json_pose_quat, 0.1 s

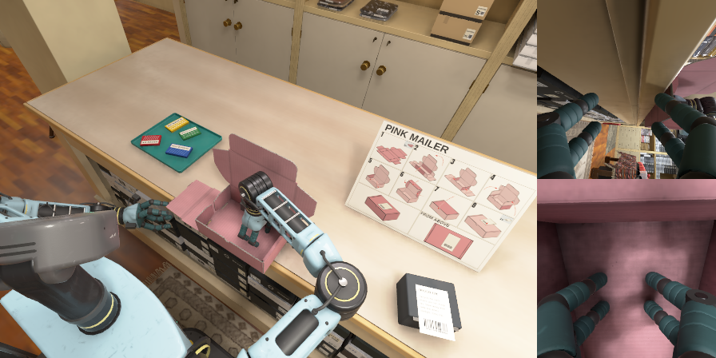R 450 -34 918, 0 0 -100, -100 0 0, 40, tips 19 -28 131, 19 28 131, -19 28 131, -19 -28 131. L 360 288 852, 64 -76 -11, 7 -9 99, 60, tips 19 38 131, 19 -38 131, -19 -38 131, -19 38 131. Base. Camera 78 -310 1701, 55 36 -75, 56 -83 2
{"right": {"position": [0.450, -0.034, 0.918], "rotation": [0.000, -0.706, 0.708, -0.003], "gripper": 0.040, "thumb": [0.019, -0.028, 0.131], "index": [0.019, 0.028, 0.131], "middle": [-0.019, 0.028, 0.131], "ring": [-0.019, -0.028, 0.131]}, "left": {"position": [0.360, 0.288, 0.852], "rotation": [0.625, 0.702, 0.254, 0.229], "gripper": 0.060, "thumb": [0.019, 0.038, 0.131], "index": [0.019, -0.038, 0.131], "middle": [-0.019, -0.038, 0.131], "ring": [-0.019, 0.038, 0.131]}, "base": [0.000, 0.000, 0.000]}

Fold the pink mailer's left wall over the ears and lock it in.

{"right": {"position": [0.449, -0.034, 0.910], "rotation": [0.000, -0.709, 0.705, -0.003], "middle": [-0.019, 0.028, 0.130]}, "left": {"position": [0.360, 0.261, 0.848], "rotation": [0.623, 0.703, 0.255, 0.229]}}
